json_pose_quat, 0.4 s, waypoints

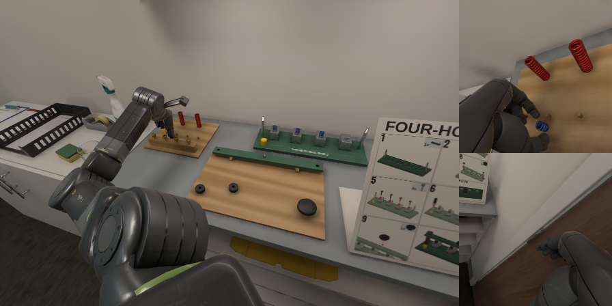R 346 -362 312, 0 0 -100, 100 0 0, 96, tips 15 -12 123, 21 106 124, 4 106 125, -13 107 122, -28 104 102. L 146 789 31, 0 0 -100, -30 -95 0, 13, tips 15 -27 124, 15 -67 126, 6 -43 74, -10 -40 66, -21 -39 59. Base. Head 62 39. Camera 70 77 493, 31 69 -66, 88 -47 -7
{"right": {"position": [0.346, -0.362, 0.312], "rotation": [0.000, 0.707, 0.707, 0.000], "gripper": 0.096, "thumb": [0.015, -0.012, 0.123], "index": [0.021, 0.106, 0.124], "middle": [0.004, 0.106, 0.125], "ring": [-0.013, 0.107, 0.122], "little": [-0.028, 0.104, 0.102]}, "left": {"position": [0.146, 0.789, 0.031], "rotation": [0.001, -0.989, 0.151, -0.001], "gripper": 0.013, "thumb": [0.015, -0.027, 0.124], "index": [0.015, -0.067, 0.126], "middle": [0.006, -0.043, 0.074], "ring": [-0.010, -0.040, 0.066], "little": [-0.021, -0.039, 0.059]}, "base": [0.000, 0.000, 0.000], "head": [1.085, 0.684]}

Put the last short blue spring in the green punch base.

{"right": {"position": [0.347, -0.362, 0.312]}, "left": {"position": [0.146, 0.789, 0.029], "rotation": [0.000, -0.988, 0.155, 0.001], "gripper": 0.000, "thumb": [0.015, -0.036, 0.124], "index": [0.016, -0.058, 0.125], "middle": [0.006, -0.044, 0.074]}, "head": [1.082, 0.683]}
